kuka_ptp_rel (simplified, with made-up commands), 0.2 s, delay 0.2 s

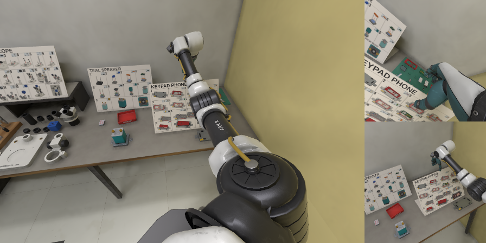R joints 60 41 51 14 -80 10, 549 -652 310, 0 0 -100, 78 -63 0, 74, tips 15 2 124, 21 90 126, 4 92 125, -12 92 122, -27 93 107. Torso joints 448. Base. Head -48 45. Camera 47 -67 703, 47 -52 -71, -74 -67 0

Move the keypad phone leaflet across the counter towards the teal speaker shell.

PTP_REL {A1 -1.91, A2 0.11, A3 0.52, A4 0.73, A5 1.13, A6 0.66}
GRIP(49.0)
SET_thumb({thumb_x 0.0, thumb_y 4.7, thumb_z 0.0})
SET_index({index_x 0.0, index_y 1.7, index_z -0.1})
SET_middle({middle_x 0.0, middle_y 1.8, middle_z 0.0})
SET_ring({ring_x 0.0, ring_y -1.3, ring_z 0.0})
SET_little({little_x -0.2, little_y -2.3, little_z 0.1})
